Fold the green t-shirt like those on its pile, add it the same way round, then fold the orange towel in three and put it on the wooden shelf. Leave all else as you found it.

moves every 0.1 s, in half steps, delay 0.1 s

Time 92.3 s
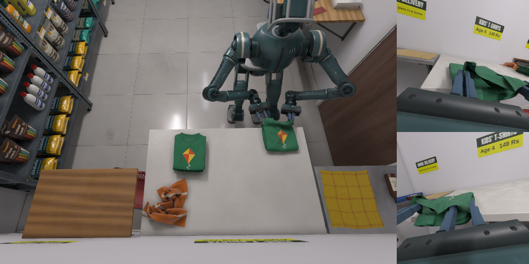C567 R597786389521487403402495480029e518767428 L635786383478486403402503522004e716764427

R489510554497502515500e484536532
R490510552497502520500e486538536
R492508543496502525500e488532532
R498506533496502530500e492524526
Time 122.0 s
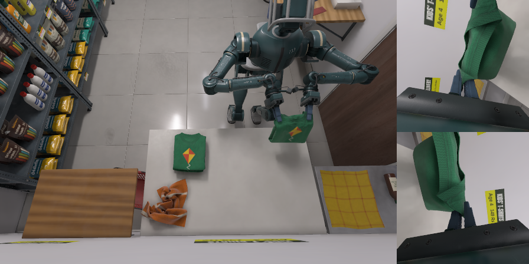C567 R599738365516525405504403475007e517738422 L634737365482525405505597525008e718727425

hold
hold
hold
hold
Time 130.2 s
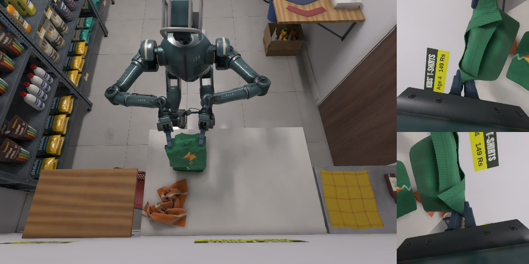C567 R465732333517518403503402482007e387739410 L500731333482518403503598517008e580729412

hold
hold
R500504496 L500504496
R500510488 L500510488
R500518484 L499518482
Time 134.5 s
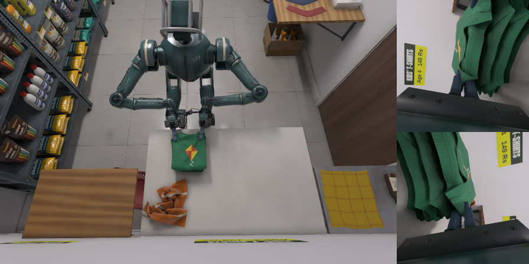C567 R466775357517519403503402481007e382764418 L500775358482520404504598519008e584753416

hold
hold
hold
hold
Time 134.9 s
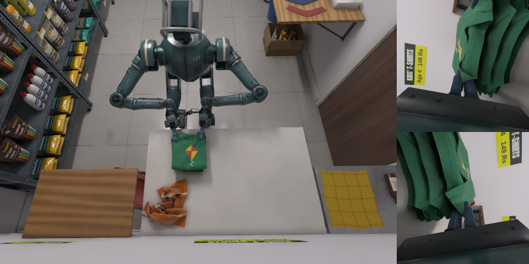C567 R466776357517519403503402481007e382764418 L500775358482519403503598519008e584753416

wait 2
R500498500499500498521 L501500502497500499521
R501500502497500499500 L501500502496500500500
L501500502
R502506503 L503500501
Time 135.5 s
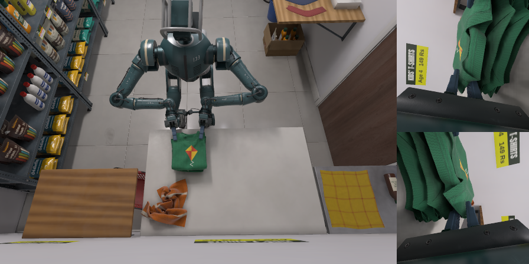C567 R466775357517517403502401483019e382764418 L500775358482518403503598517023e584753416

L503500501500500500500
R502506503500500500500 L501498502498500501500
hold
R504504502
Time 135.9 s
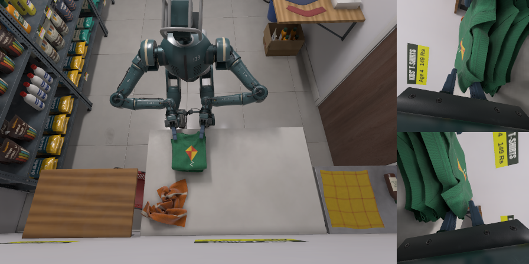C567 R466775357516516403502401484027e382764418 L500775358482517403503599517029e585754416

hold
hold
hold
R500500504503498501500 L503496501
R496496505505498501500 L508492502
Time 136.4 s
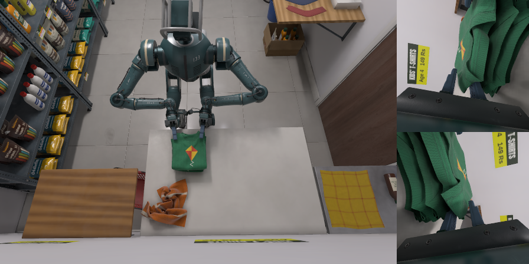C567 R466775358516516403502401484028e382765418 L500775358482517403503599516029e585754416

R487496505 L517494502
R477498504 L524498502
R468502504 L532500503
R460504507 L537502504
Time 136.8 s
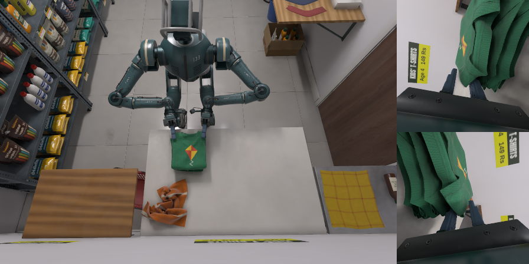C567 R463774359517518403503402482028e380763420 L504774359482517403503599516029e588753419

R459504509 L539500508
R459502512 L540500509502502499500
R462500510 L534500508
R469498506503500501500 L529496506502500499500
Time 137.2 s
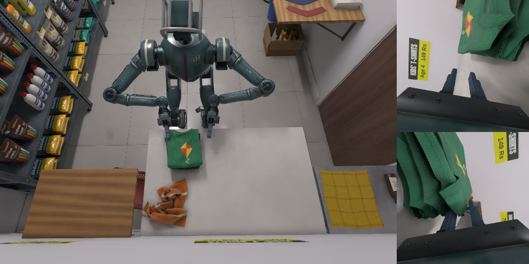C567 R455774361517518403503402482028e371762426 L513774361482517403503599517029e596752426

R476492502505500501500 L524490502504498500500e519478517
R478482498507500501500 L521482500506498499500
R483470498507500501500 L518472499508500498500
R486464499508500502500 L515464498509500500500
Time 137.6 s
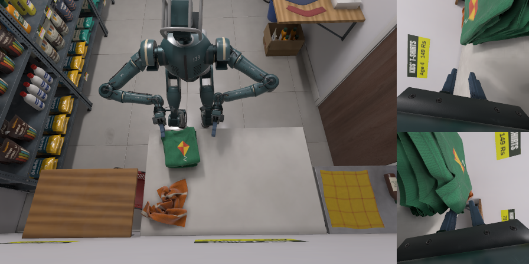C567 R449772361517521404504402479028e366758430 L518771361482520404504598520029e600747430

R489460497507500501500e491464500 L511462499507500501500
R494462497507500501500 L506464499506500499500
R497470499 L503470498503500498500
R497480499503500501500 L501478497503500498500
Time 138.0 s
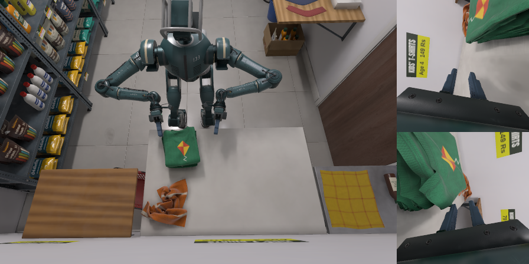C567 R446764361517527405505404473028e364751431 L521763361482526405505597525029e603742433

R499490498 L501488497
hold
hold
hold
